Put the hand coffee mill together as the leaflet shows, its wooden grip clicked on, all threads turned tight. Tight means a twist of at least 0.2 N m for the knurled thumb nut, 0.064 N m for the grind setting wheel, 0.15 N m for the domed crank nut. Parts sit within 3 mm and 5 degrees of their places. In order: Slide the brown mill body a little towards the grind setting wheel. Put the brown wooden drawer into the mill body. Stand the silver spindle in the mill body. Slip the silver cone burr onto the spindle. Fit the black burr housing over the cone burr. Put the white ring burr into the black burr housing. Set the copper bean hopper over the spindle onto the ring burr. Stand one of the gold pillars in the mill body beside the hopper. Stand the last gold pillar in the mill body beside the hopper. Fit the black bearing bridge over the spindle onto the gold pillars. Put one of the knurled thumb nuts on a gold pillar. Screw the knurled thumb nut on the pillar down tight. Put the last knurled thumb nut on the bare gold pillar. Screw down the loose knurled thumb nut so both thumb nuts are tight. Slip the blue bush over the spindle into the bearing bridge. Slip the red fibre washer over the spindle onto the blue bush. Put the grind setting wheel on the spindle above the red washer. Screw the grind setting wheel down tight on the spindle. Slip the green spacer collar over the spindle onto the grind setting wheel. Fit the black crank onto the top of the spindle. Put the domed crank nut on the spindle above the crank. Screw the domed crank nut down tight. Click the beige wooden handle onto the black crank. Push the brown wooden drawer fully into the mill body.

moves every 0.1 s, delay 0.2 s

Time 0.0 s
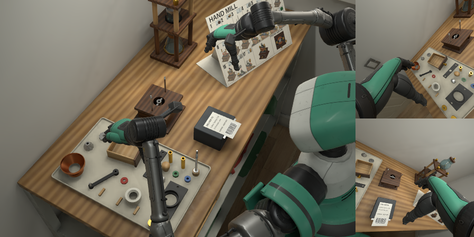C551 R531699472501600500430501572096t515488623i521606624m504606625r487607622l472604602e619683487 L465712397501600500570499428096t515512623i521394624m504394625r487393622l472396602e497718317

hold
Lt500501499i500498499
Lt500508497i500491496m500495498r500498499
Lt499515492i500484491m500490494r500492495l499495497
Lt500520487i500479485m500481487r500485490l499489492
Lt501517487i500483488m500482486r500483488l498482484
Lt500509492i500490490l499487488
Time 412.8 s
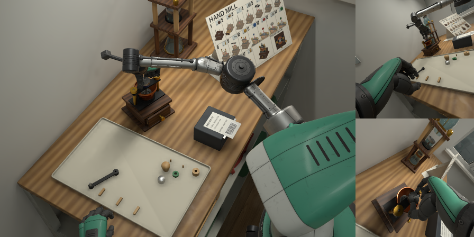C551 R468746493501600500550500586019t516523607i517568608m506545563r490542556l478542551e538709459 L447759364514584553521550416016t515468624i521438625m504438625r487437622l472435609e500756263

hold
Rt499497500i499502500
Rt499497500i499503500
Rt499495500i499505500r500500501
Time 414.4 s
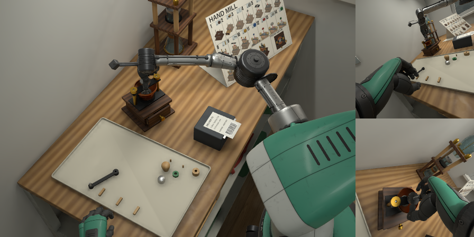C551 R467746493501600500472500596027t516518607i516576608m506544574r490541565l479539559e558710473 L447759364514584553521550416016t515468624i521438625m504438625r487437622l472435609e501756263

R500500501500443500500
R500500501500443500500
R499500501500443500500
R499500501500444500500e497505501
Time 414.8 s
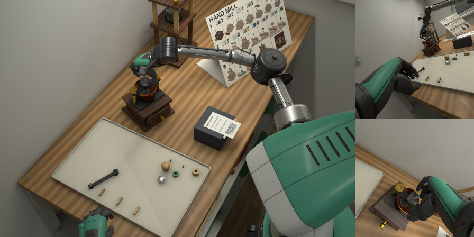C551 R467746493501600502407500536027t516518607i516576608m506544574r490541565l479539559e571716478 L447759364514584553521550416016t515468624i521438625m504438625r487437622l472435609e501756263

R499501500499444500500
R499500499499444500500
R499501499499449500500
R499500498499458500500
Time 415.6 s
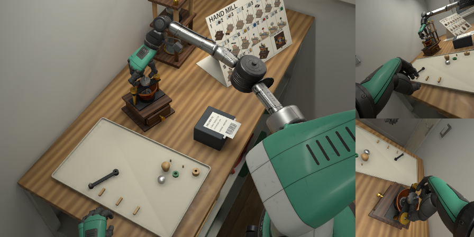C551 R466746493499600500426499433027t516518607i516576608m506544574r490541565l479539559e552717471 L447759364514584553521550416016t515468624i521438625m504438625r487437622l472435609e501755263

Rt500501500i500499500
Rt501505500i501495500
R500499501501501500500
R500500501501510500500i501495500e515498507
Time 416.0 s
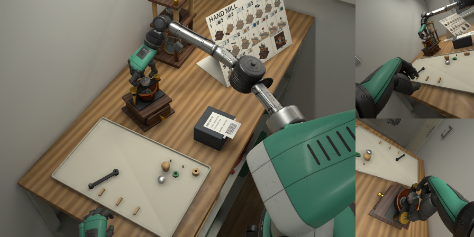C551 R466746493499600500426500433023t517520607i517573608m506544574r490541565l479539559e552717471 L447759364514584553521550416016t515468624i521438625m504438625r487437622l472435609e501755263

R501501501501523500500t500502499i500495500
R502502501500537500500t499497499i500495500
R502501501500548501500i500495500
R501500501500553501500t500502499i500499499
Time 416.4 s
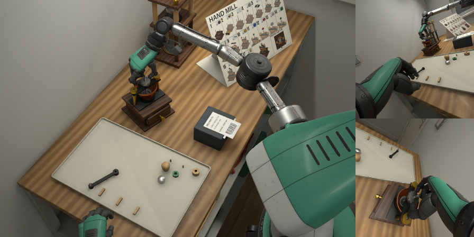C551 R467747493500600502406501465020t516521606i517568608m506544574r490541565l479539559e562717475 L447759364514584553521550416016t515468624i521438625m504438625r487437622l472435609e501755263

R501499501500555501500t501505499i501497498m500500498r500500498l500500499e524495505 Le500500499
R501499501500556501500m500500497r500500497l500500498
R501499500500557501500t501504499i501495498m500500497l500500497
R500499499500557501500t500504499i501494498m500500497r500500497
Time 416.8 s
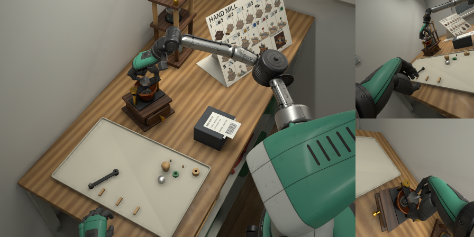C551 R467747493501600501405501531018t517523606i517568608m506544573r490541564l478540558e572716478 L447759364514584553521550416016t515468624i521438625m504438625r487437622l472435609e501756263

R499500499500558501500i501493498m500500497r500500497l501501498e473485489
R499500499500558501500t499505498i501492497m500500497l501501498
R500500500500558500500t500506498m500500497r500501497l501501498
R499500499500558499500e451489473
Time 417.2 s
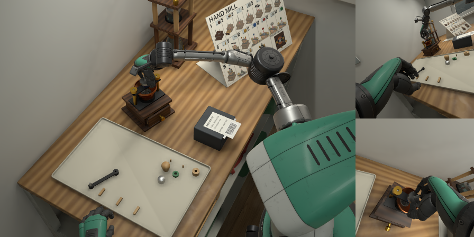C551 R468747493500600500457500590018t517523607i517568608m506544569r490541560l479540555e563711474 L447759364514584553521550416016t515468624i521438625m504438625r487437622l472435609e501755263

R499500499500559499500t500507497i501491496m500500497r499501498l500500498
R500501498500554500500
R500501498499545500500i502491496m500500497r499501498l500500498
R500501498499530499500t501503498i501495498m500500499r500500499l500500499
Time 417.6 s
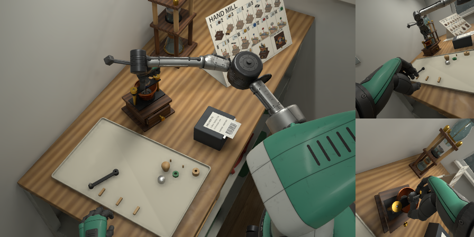C551 R468747493500600500541500591018t516523607i517568608m506544565r490542558l479541553e543708463 L447759364514584553521550416016t515468624i521438625m504438625r487437622l472435609e501755263

R500501498499515499500t501500500i500499500m500500502r501500501l500500501
Rt500499500i500501500m500500502
Rt500497500i500502500r500500501
Rt499497500i499503500
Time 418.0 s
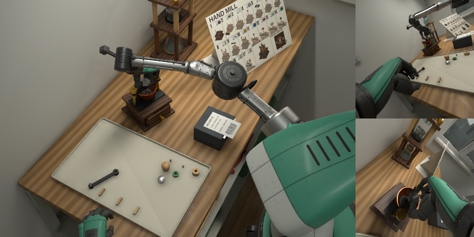C551 R468747493501600500559500581018t516523607i517569608m506544566r491542558l478541553e535709457 L447759364514584553521550416016t515468624i521438625m504438625r487437622l472435609e501755263

Rt499496500i499503500
Rt500496500i499507500m500500503r500500502l501499502
Rt500498500m500500506r500498503l501498503
Ri500503499m500500506r500497504
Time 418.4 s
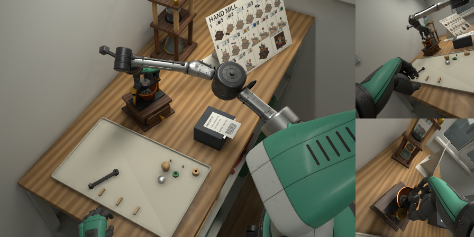C551 R468747492501600499558500581025t515518607i516573608m506544567r490542559l478540554e535710457 L447759364514584553521550416016t515468624i521438625m504438625r487437622l472435609e501755263

Rt500501499m500500505r500498503l500499503
R500499500500493500500i500499500r500500502e508496506
R500497501500480500500r500500502
R501496502500465500500r500500502l500500502
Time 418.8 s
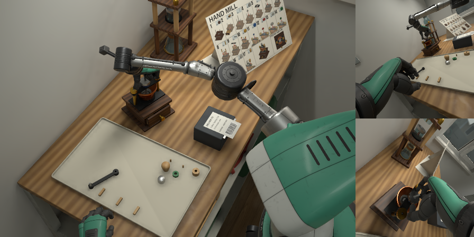C551 R467747492501600499556500583027t516518606i516576607m506544574r490539563l479539558e536709457 L447759364514584553521550416016t515468624i521438625m504438625r487437622l472435609e501755263

R501497502500452500500r500500502e543495532
R500498502500445500500r500501501
R500499501500443500500r500501501
R500500501500443500500
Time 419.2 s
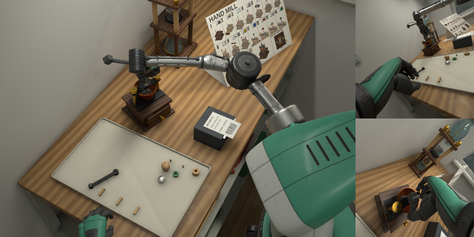C551 R468746493502600500487500599026t516518606i516576608m506544574r490540565l478539559e552708469 L447759364514584553521550416016t515468624i521438625m504438625r487437622l472435609e501755263

R500500501500443500500
R500500501500443500500e534512513
R499500501500443500500
R499500500500443500500
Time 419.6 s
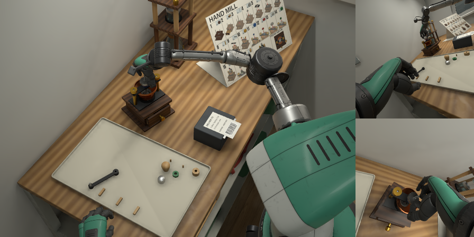C551 R467747493502600501420501559026t516518606i516576608m506544574r490540566l478539560e568713477 L447759364514584553521550416016t515468624i521438625m504438625r487437622l472435609e501755263

R499500501500444500500
R499500501499445500500
R499500500499445500500
R499501499499448500500e463498488
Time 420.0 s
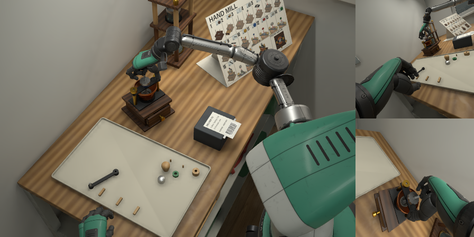C551 R467746493501600502401501485026t516518606i516576608m506544574r490540566l478539560e569717478 L447759364514584553521550416016t515468624i521438625m504438625r487437622l472435609e501756263

R499501499499455500500
R500500498500467501500t501504500i501495500
R501501498500482500500
Ri501495500
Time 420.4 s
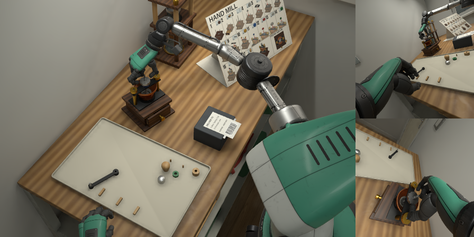C551 R466746493499600501423499437025t516519606i516575608m506544574r490540566l478539560e554716472 L447759364514584553521550416016t515468624i521438625m504438625r487437622l472435609e501755263

Rt500502500i500495500
R500499500t500502500i500495500
Ri500495500
Rt500500499i500499500
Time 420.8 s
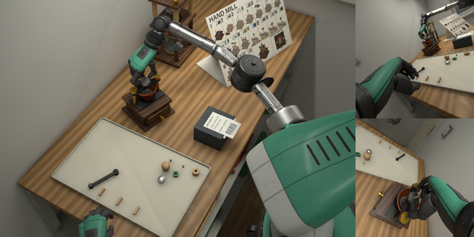C551 R467746493499600501426500433018t516522607i517568608m506544574r490540566l478539560e552716471 L447759364514584553521550416016t515468624i521438625m504438625r487437622l472435609e501755263

Rt500504499i500497498m500500499r500500499l500501499
Rt500507498i501494497m500500497r500500497l501500497
Rt500508498i501493497l501501497
R500500500500505500500t501508497i502491496m500500497r500500497
R500502501500518500500m500500497r500500497l501501497
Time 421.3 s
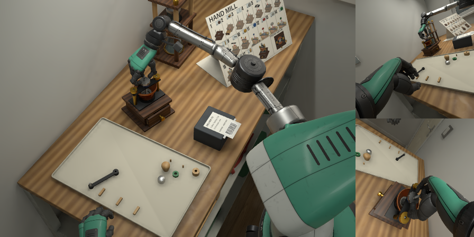C551 R467746493499600501426500433018t517523607i517568608m506544572r490540564l479539558e552716471 L447759364514584553521550416016t515468624i521438625m504438625r487437622l472435609e501755263

R500502502500532501500m500500497
R501502502500544501500m500500497r500500497l500500498e544501517
R501502501500552501500m500500497r500500497l500500498
R500502501500555501500
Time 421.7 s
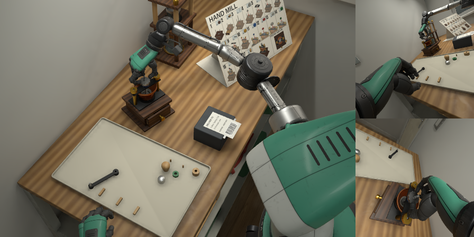C551 R467746493499600501409500458018t517523607i518568608m506544568r491540561l479540554e564717476 L447759364514584553521550416016t515468624i521438625m504438625r487437622l472435609e501755263

R500501500500555501500m500500497r499501498l500501498
R500501500500556500500
R500501500500557501500e488487495 Le499500500
R500501500500558501500m500501498r500501499l500501499
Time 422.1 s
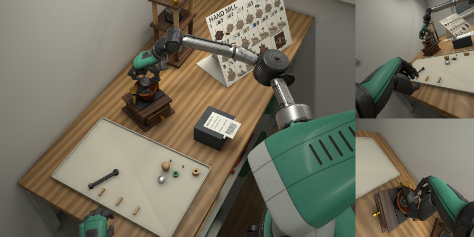C551 R467747493501600501409500542018t517523607i518568608m506544564r490541558l479541552e572715478 L447759364514584553521550416016t515468624i521438625m504438625r487437622l472435609e501755263

R500501500500558500500
R499501500500558500500e458486481
R499501499500558500500r500501499
R500501499500559500500e448491470
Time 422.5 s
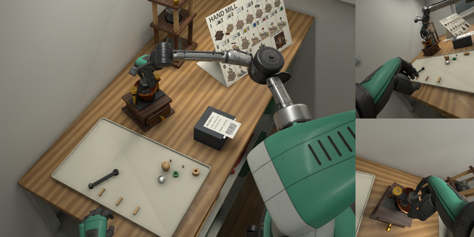C551 R468747493501600500468500595018t517523607i518568608m506545563r490541557l478542551e560710473 L447759364514584553521550416016t515468624i521438625m504438625r487437622l472435609e501755263

R500501499499557499500
R500501499500548499500
R500501498500537499500t501505498i501493497r500501500
R500502498499521499500t500502499i500498499r500501500
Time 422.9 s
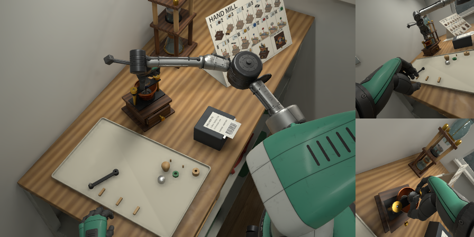C551 R468747493501600500536500593018t516523607i518568608m506545562r490542556l478542551e541708461 L447759364514584553521550416016t515468624i521438625m504438625r487437622l472435609e501755263

Rt500499500i500501500r500499500
Rt500498500i500501500r500499500
R500501500500500500500t500497500i500502500
Rt500496500i500503500
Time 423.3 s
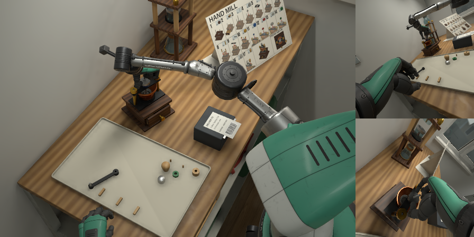C551 R468747492501600500559500581019t516523606i518569608m506545562r490542556l478542551e535709456 L447759364514584553521550416016t515468624i521438625m504438625r487437622l472435609e501755263

Rt499495500i499507500m500499502r500500502l500499501
R501499499t500497500m500499506r500500504l500498504
Rt500499500i499503500r500499503l500499503
Rm500500506r500499506l501499505
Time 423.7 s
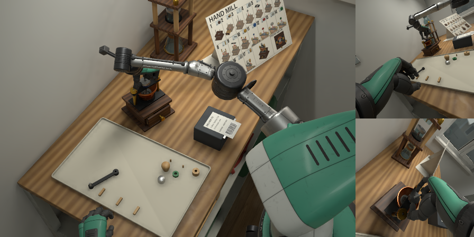C551 R467747492501600500559500581027t516518606i517576608m506544565r490542558l478541553e535709457 L447759364514584553521550416016t515468624i521438625m504438625r487437622l472435609e501755263

R500499500500497500500m500500506
R500498501500485500500m500500505r500500504l501499504e514493511 Le500499500
R500497501500471500500l500500502
R501497502500457499500r500500502l500500502
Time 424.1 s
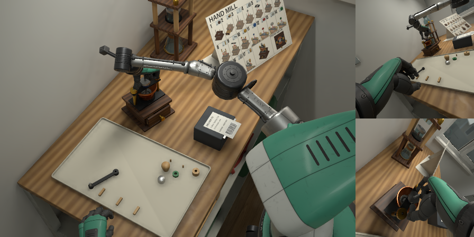C551 R467747492501600500552500586027t516518606i516576608m506544573r490541564l479539558e537708458 L447759364514584553521550416016t515468624i521438625m504438625r487437622l472435609e501755263

R501499502500448499500m500500501
R500499502500443500500e550505531
R500499501500443500500
R500499500500443500500
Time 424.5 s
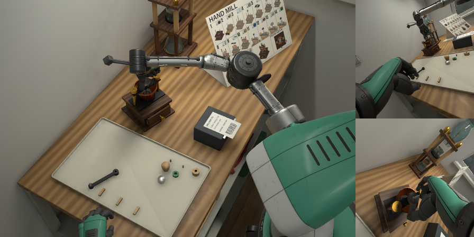C551 R467747493502600500486500599027t516518606i516576608m506544574r490541566l479539560e555708471 L447759364514584553521550416016t515468624i521438625m504438625r487437622l472435609e501755263

R500500500500443500500
R499501501500442500500e528514511
R499501501500443500500
R499500501499444500500
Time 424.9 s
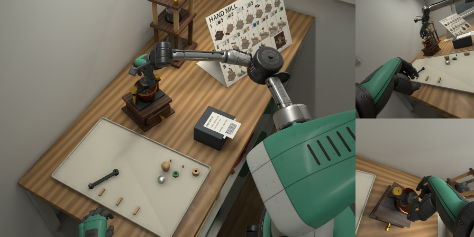C551 R467747493502600502418500557027t516518606i516576608m506544574r490541566l479539560e570714477 L447759364514584553521550416016t515468624i521438625m504438625r487437622l472435609e501755263

R499500501499445500500
R499500500499445500500
R499501499499446500500e467499490
R499501498499452500500
